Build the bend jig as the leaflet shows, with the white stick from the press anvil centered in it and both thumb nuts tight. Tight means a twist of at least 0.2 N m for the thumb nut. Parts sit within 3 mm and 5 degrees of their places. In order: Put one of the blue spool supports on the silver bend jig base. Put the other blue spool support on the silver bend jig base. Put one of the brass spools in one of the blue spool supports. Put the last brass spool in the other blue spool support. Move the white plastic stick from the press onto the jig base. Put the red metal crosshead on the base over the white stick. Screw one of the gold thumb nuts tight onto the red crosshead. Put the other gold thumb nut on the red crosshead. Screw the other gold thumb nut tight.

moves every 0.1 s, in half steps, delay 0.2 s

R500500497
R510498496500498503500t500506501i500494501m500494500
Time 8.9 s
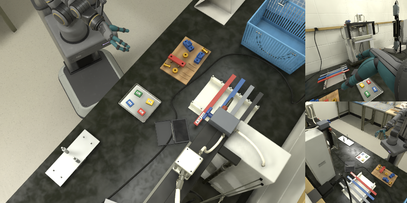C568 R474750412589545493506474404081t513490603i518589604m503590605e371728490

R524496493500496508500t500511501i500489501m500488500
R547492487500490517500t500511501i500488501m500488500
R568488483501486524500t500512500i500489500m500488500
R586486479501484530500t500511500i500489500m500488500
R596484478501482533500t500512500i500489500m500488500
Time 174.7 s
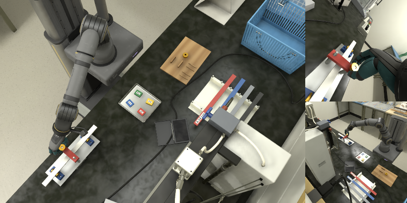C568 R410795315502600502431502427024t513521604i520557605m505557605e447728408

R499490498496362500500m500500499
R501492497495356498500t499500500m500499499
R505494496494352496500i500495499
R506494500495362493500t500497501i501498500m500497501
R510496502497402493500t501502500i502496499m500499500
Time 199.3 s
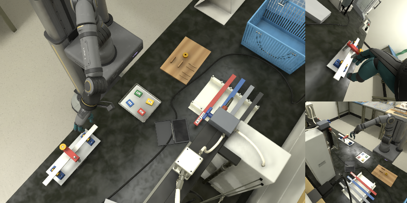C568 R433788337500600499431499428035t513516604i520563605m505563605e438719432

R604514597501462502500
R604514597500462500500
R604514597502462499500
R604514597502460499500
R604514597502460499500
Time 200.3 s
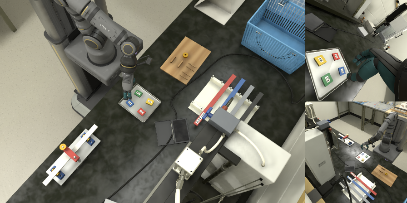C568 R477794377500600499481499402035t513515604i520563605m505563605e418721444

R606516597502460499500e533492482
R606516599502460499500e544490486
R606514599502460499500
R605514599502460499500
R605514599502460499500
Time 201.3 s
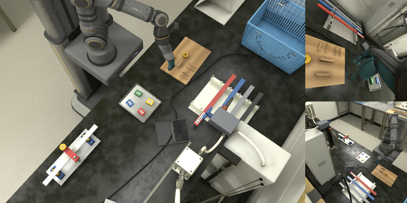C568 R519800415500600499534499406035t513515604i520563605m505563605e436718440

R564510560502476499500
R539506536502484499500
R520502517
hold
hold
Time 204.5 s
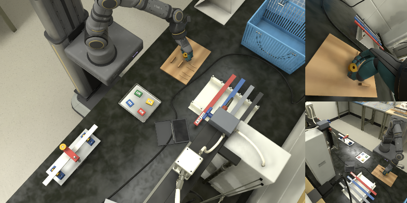C568 R539813431500600500551500414026t513520604i520558605m505558605e459722442

Rt500504499i499497499m500497499
Rt501510498i499494499m500495498
Rt501515496i499492498m500493497
hold
Rt501516496i499491498m499492498
hold
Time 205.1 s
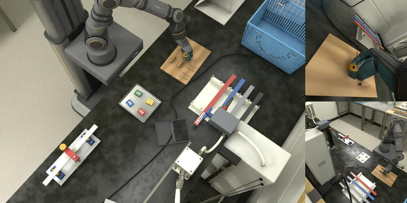C568 R539813431500600500551500414021t513522604i520555605m506555605e459722442

Rt501510498i499493498m500495499
Rt501508498i499494498m500497498
Rt501507499i499495499m500498499
Rt501505499i499496499
R499496498m500499500
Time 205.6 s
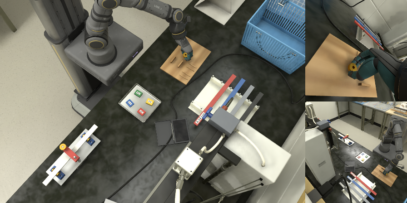C568 R539813431500600500551500414020t512522604i520555605m505554605e459722442

R498478496500498500500t501505499i499496499
R494458492500496500500i499497499
R485446480503492501500
R473444466505492502500
R452456442508492503500i500496499
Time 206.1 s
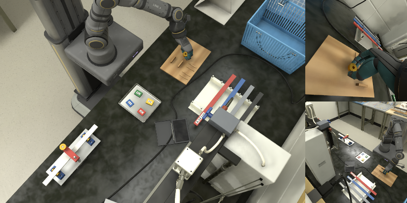C568 R538810431500600500552500415022t513521604i520555606m505554605e457722442

R432468420511492506500t501507499i500495499m500497499
R415478401516490506500t501509498
R407482392516490508500i499494499m500496499
R405484388519490509500m500497499
R404484386519490509500t500507498i499495498
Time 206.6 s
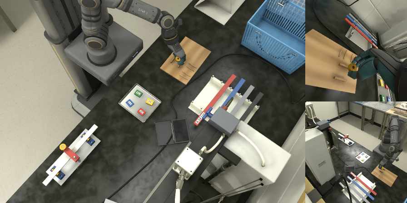C568 R527802418497600507557508418021t513521604i520555606m505554605e442719440

R404486386519490509500t500506499m500498499
R403484387516490508500t500505499i499496499m500499499e453504485
R403486387515490509500t501507498m500498499e463504483
R403486389514490507500t501510498i499495499m500497499
R403486387514488507500t501510498i499494499m500496499
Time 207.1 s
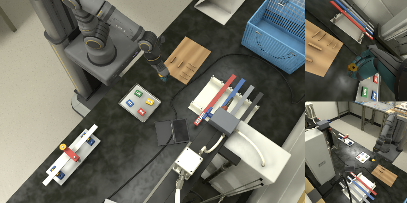C568 R507799396491598519562521424021t512521604i520555605m505554605e429719439

R403484387511488506500t501511498i499492498m500495499
R401484388508488503500
R402486389503488503500t501509498i499493498m500496499
R402486389501490502500t501507498i499495498m500498499
R402486389500490500500t501505499i499496499m500499499
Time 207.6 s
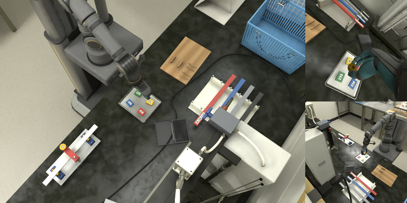C568 R487796375486595527566529431020t513522604i520555606m505554605e426719436

R402484389497490497500t501504499
R401482388494488496500t501505499
R401480388489488494500t500507499i499495499
R403482387486486493500t500508498m500498499
R403484387485486489500i499494498
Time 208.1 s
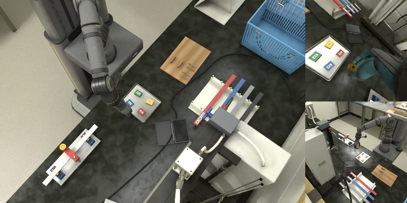C568 R467793354485595526571529436021t513521604i520555606m505554605e440719432

R401486388484486487500
R400488390484488487500
R398488391482488488500t502510498m500496499
R398486391482488488500t502512497i499493498e468560388
R398486391482490488500t502513497i499492498m500495499e449568389
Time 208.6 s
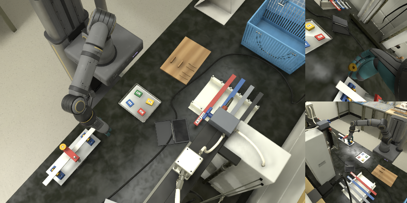C568 R448790332490598515578517440021t512521604i520555605m505554605e454726414

R399486395484490487500m500496499e429576393
R404488401484490487500t501511497
R421498420487492490500t501510498i499493499m500497499
R443508442491494493500t501509498i499494498
R466508466494496496500t501507498m500498499
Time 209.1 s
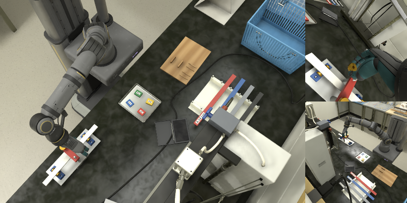C568 R428787311497600504583504445020t513522604i520555605m505554605e443740392

Rt501506499i499495499m500499500
R495500493t501505499
R499500498497500499500i500496499
hold
Rt500504499
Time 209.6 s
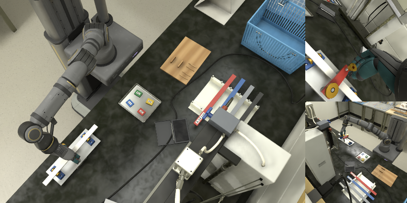C568 R422788305500600501585500447021t513521604i520555606m505554606e434748385

hold
hold
Rt501505499
Rt501507499i499496499
R503498501
Rt501508499i499495499
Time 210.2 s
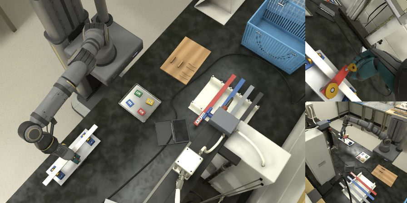C568 R422789305500600500585500447021t512521604i520555605m505554606e434748385

Rt501507499
Rt501506499i499495499
Rt501504499i499496499
hold
Rt501504499
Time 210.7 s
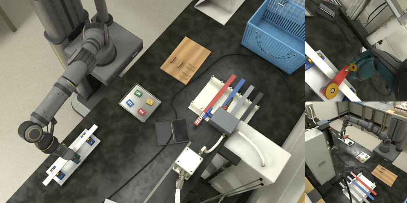C568 R422788305500600500585500447021t512521605i520555606m505554606e434747386

R503500501t501503499i500497499m501499499
R503504501t501504499
R503508501497500499500t500505499
R503512501495500498500t500507499i499496499
R503514501t501510498i499494499m500497499
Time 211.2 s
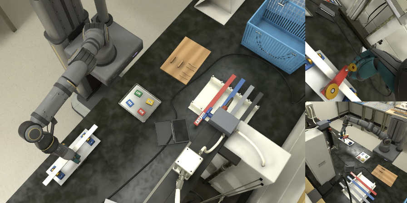C568 R422789305500600500585500447022t513520604i520555605m506554605e434747386

R503514501
R501514502
R501514502t501507498
R501512502t501506499i499495499m499498500
Rt501505499i499496499m500499500
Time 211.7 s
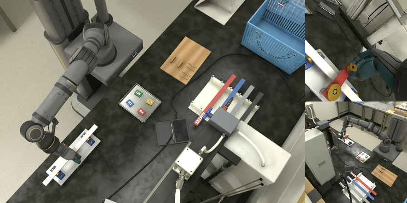C568 R423791305501600497585498447021t513522604i521555606m506554605e435746386

R503504501
R502498499
hold
hold
hold
hold
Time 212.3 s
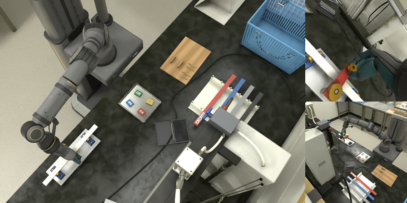C568 R422792305501600497585498447021t512521604i520555606m506554606e436746386

hold
R503500501503500501500t502505500
R503500501505508502500
R502500499505546502500t502505499
R500500500503590501500i499497499
R501500502502624499500t502504499m500499500e592434570
R500500504500640500500t501503500
R498502505500646500500t502505499
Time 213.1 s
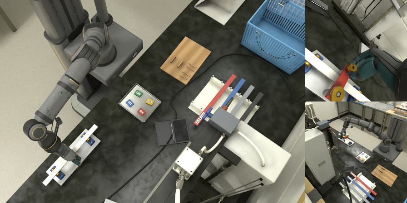C568 R423792305500600500578500437022t513520605i520555606m506554606e440743389

R497502503500648500500t502507498e621508545
R495500504498648501500t502506499m499498499
R497496503499650503500i500496499m499497498
R499494503497650503500t501508499i499493499m499495498
R501494502498650505500t500509498i499492498m500494498e568628456
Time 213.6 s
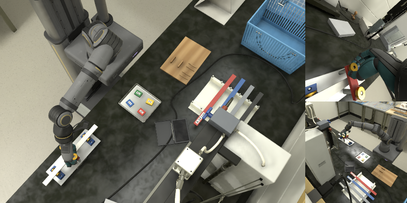C568 R422793306502600502485502401021t514522604i520556606m506555606e461739399

R501496502498650505500
R501498502500644504500t500506499i499495499m500497499
R501498502500606504500t500502500i500499500m500499500
R499498503500556504500t501500500i500501500m500501500
R501498502499482503500t501499500i500502500m500502500
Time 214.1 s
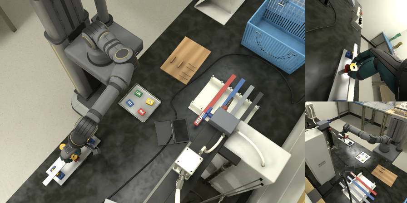C568 R422793306502600501408502460020t513522605i521555606m505554606e472760391

R500498500498420501500t501499500i500503500m500503500e541462546
R500500500499378498500t501498500i500503500m500503500
R498500501498360501500i500503500
R498502501498354501500t501500500e459382556
R499504498498354501500t500501500m500502500
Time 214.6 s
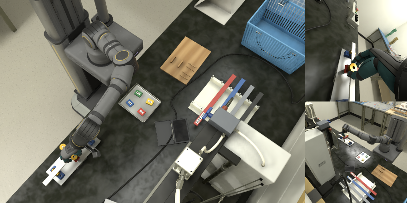C568 R422792306501600500413501451026t514519605i521558606m505557606e473758392

R499502498497352503500t499501500i499500500
R503496497496352502500e377432495
R503492497494350500500
R505490496495350498500
R503490497495350498500
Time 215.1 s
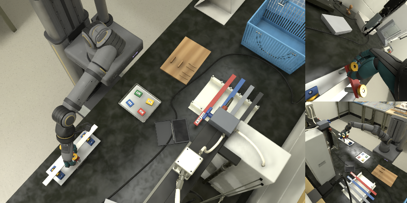C568 R422794306500600503494503400028t513519605i520560606m505559606e459738399

R501492497497358497500t500504500i500495500m500496500
R498496501498396496500t500505499i500496499m500498499
R496500502498448496500t500510498i500495499m500496499e458540468
R499500503500520496500t500514496i499495498m500495498
R501500502501578497500t500515496i499495498m500495498
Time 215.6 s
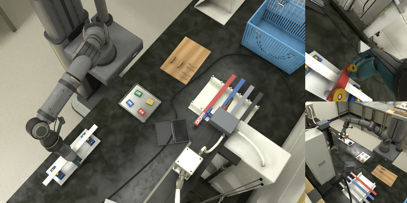C568 R423793305499600500578501437025t514519605i520556606m505557606e438744388

R501498502502618499500i499493498m500496498e588438565
R501500502502638499500m500497499
R499500503500648500500t502514496
R497500503500650500500e621506545
R499500503498650501500
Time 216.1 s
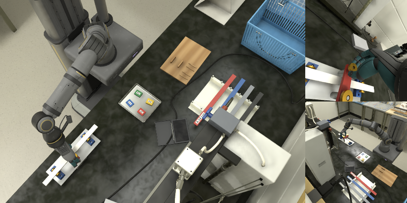C568 R422793305500600501544501410020t512522604i520555605m505554604e447738395

R498498501498650501500
R500496500497650503500
R500496500497652503500e572630455
R502496499498652505500
R501498502500646504500t502509498i499494499m500497499
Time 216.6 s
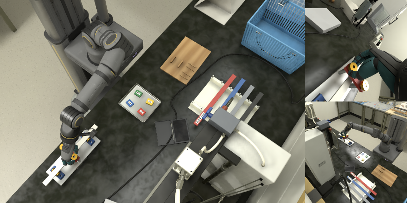C568 R422793306502600502448502415020t513523604i520556605m505554604e470746398

R499500503500608504500t501503500i500498500m500499500
R499500503500558504500t501500500i500501500m500500499
R498498501499484503500t501499500i500502500m500501500
R500498500501422502500i500503500m500502500e536464544
R500500500500380500500i500502500
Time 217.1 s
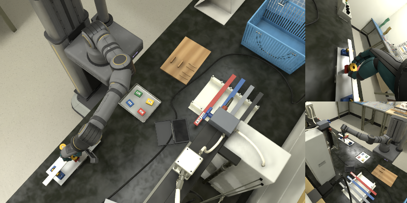C568 R422793306501600500402501481022t512521605i521556605m505555604e470763387

R498500501499370503500i500501500
R498502501497400503500
hold
R500500500t500500499
hold
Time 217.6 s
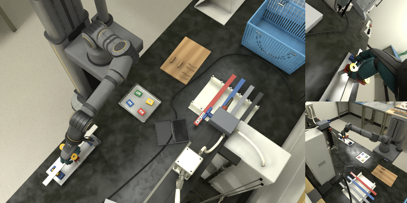C568 R422793306501600500434501425025t513520604i520559605m505557605e473750397

Rt500501499
hold
R500500500500492500500
R499500498502454499500e468464507
R499502498502410499500t500501500
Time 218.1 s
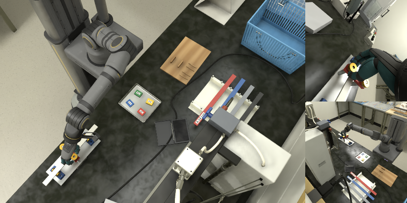C568 R422793306500600499442500419025t513520604i520559605m505557605e472747398

R499500498500376500500
R501496497497360499500e379442490
R503492497496354500500
R505490496495352498500
R505492496495350498500
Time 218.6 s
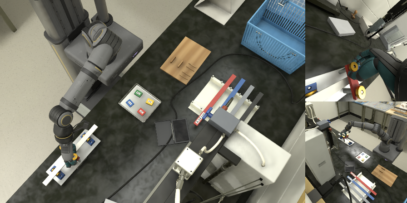C568 R422794306500600502504502400025t513521604i520559605m505557605e458737399

R501494497497358497500t500498501i500497500m500499501
R500496500497396497500t499502500i499498500m500500501
R498500501498448496500t500507499i499497499m500498499
R499500503499520498500t500512498i499496499m500496498e515488511
R501500502501578497500t500513497i499495499m500495498
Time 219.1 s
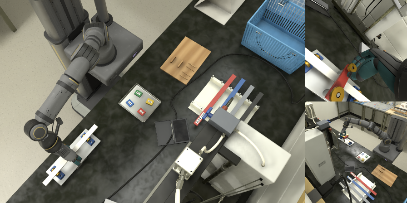C568 R423793305499600500580500441025t513519604i520557605m505557605e437744388

R501500502500618500500t500513497i499494499m500496499
R501500502500638500500m500496499e599448571
R499500503500646500500t503513497
R497502503500650500500e621506545
R497500503498650501500i499494498
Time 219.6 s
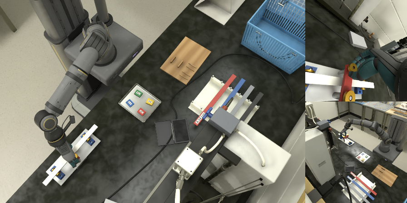C568 R422793305500600501535501406020t511522604i520555605m505554604e446737395

R499498503498650501500
R501496502497650503500e611616475
R502496499497650503500
R503498501498652505500
R503498501500646504500t501509498i499494499m500497499
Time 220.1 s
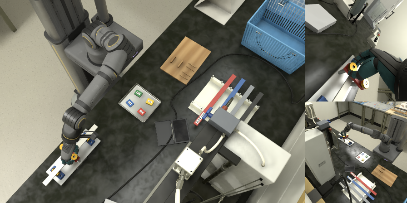C568 R422793306502600501439503421020t513523604i520556605m505554604e469745398

R501500502500608504500t501503500i500498500m500499500
R499500503500558504500t501500500i500501500m500500499
R500500500499484503500t501499500i500502500m500501500e515498511
R499498498499420503500i500502500m500501500
R499498498498378501500t501500500m500501500
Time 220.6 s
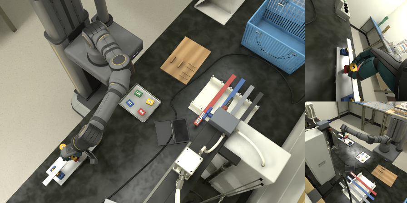C568 R422793306501600500402501482023t512521605i520557605m505555604e469762387

R498500501499360503500e497396566
R498502501499356503500
R498504501499354503500
R499502498498352501500e382404519
R503496497496352502500
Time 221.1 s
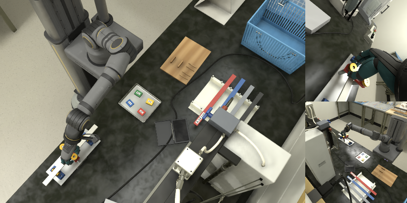C568 R422793306502600501446502416025t513520605i520558605m505556604e471748397

R505492496494350500500m500501500
R505490496493350499500
R503490497495350498500m500501500e393546430
R501494497497358497500i500497500m500499501e398574421
R498496501498396496500t499505499i500498500m500500501
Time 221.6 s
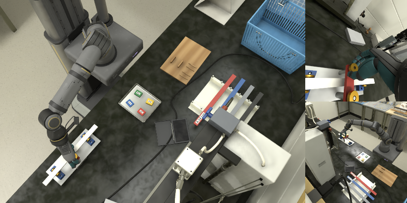C568 R423793305499600501543501410026t513519605i520558605m505557604e449736397

R497500503500448496500t500511498i500496499m500498500
R499500503501518497500t500516496i499495498m500496498
R501502502502578499500t500515496
R501502502502618499500i499494499m500496499e587436568
R502502504502638499500t502514497
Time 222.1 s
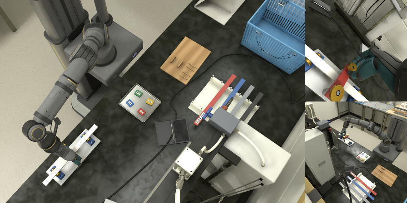C568 R422793305500600500577500436021t513522604i520556605m505554604e436745388

R499502503502646499500
R499502503500650500500t504514496e619504546
R499502503500650500500
R499500503499650503500t504513497
R500498500497650503500
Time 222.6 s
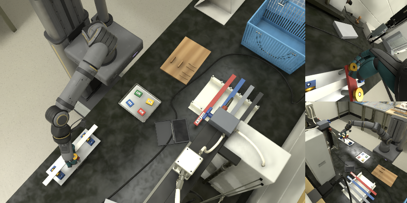C568 R422793306501600502495502400020t512523604i520556605m505554604e454736399

R502496499498650505500e580630453
R504498498498652505500
R502500499500646504500t502510498i499495499m500498499
R501500502500610504500t501503499i500499499m500499499
R499500503500558504500t501500500i500501500m500500499
